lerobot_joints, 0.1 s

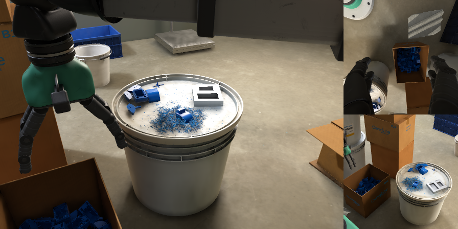R joints -49 100 86 0 -90 -41, 489 501 679, 0 0 -100, 0 100 0, 126, tips 18 -74 147, 18 73 147, -18 73 147, -18 -73 147. Torso joints 595. Camera 86 497 966, 78 -33 -53, -39 -92 -1
{"j1.pos": -48.8, "j2.pos": 100.2, "j3.pos": 85.8, "j4.pos": 0.0, "j5.pos": -90.0, "j6.pos": -41.2, "grip.pos": 100, "thumb_x.pos": 18.4, "thumb_y.pos": -73.6, "thumb_z.pos": 146.7, "index_x.pos": 18.4, "index_y.pos": 73.4, "index_z.pos": 146.8, "middle_x.pos": -18.4, "middle_y.pos": 73.4, "middle_z.pos": 146.8, "ring_x.pos": -18.4, "ring_y.pos": -73.4, "ring_z.pos": 146.8, "t1.pos": 594.6}

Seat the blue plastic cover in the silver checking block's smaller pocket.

{"j1.pos": -47.0, "j2.pos": 99.6, "j3.pos": 85.3, "j4.pos": 0.0, "j5.pos": -90.0, "j6.pos": -36.9, "grip.pos": 87, "thumb_x.pos": 18.4, "thumb_y.pos": -61.6, "thumb_z.pos": 146.7, "index_x.pos": 18.4, "index_y.pos": 61.4, "index_z.pos": 146.8, "middle_x.pos": -18.4, "middle_y.pos": 61.4, "middle_z.pos": 146.8, "ring_x.pos": -18.4, "ring_y.pos": -61.4, "ring_z.pos": 146.8, "t1.pos": 594.6}
